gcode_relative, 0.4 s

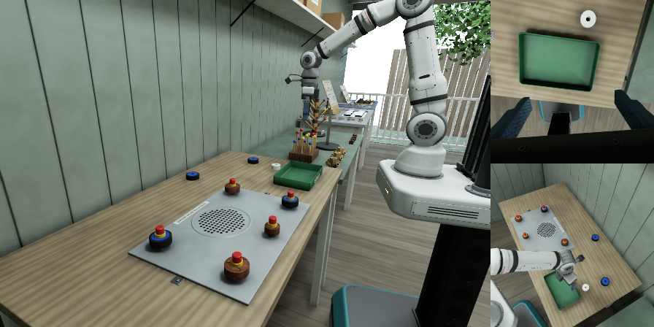R 471 -155 270, 0 0 -100, 0 -100 0, 110. Base. Camera 421 1047 448, 24 -91 -32, -97 -26 2

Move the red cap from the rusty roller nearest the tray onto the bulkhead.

G91 G1 X0.2 Y1.2 Z0.0
M100 (base) -45.0 1.2 6.0
